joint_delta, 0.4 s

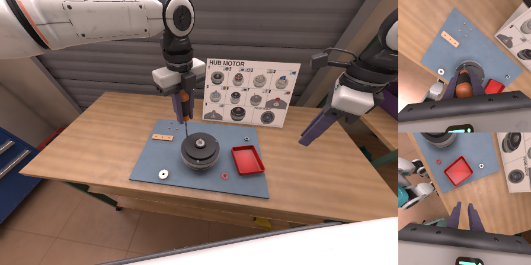R joints 102 80 -82 122 103 -105 1, 342 -353 209, 0 0 -100, 69 -72 -1, 22. L joints 110 6 -101 75 112 -87 97, 482 -12 208, 0 0 -100, 52 -86 0, 29. Torso joints 384. Base. Head -8 49. Camera 147 -11 510, 65 -9 -75, -14 -99 0

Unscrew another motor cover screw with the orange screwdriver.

L531492453497545530901471 B500500500
